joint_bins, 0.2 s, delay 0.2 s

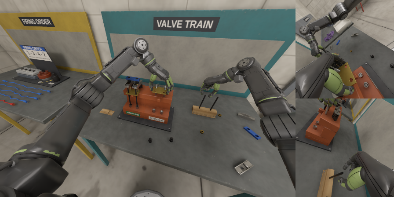R joints 82 24 -45 36 83 -88 -57, 653 -239 163, -1 0 -100, 43 90 0, 14, tips 15 26 124, 15 67 126, 6 44 74, -10 41 65, -21 39 59. L joints 86 18 -56 64 101 -94 -49, 537 41 234, 0 -1 -100, 13 99 -1, 70, tips 15 -6 124, 21 -90 126, 4 -90 125, -13 -90 121, -28 -87 109. Torso joints 415. Base. Camera 109 15 534, 75 16 -64, 20 -98 0

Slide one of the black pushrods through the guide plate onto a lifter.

128 128 128 128 128 128 128 10 128 130 128 128 125 128 128 128 128 128 128 128 128 128 128 124 130 123 130 129 134 126 146 128 128 128 128 128 128 128 128 128 128 128 128 128 128 128 128 128 128 128
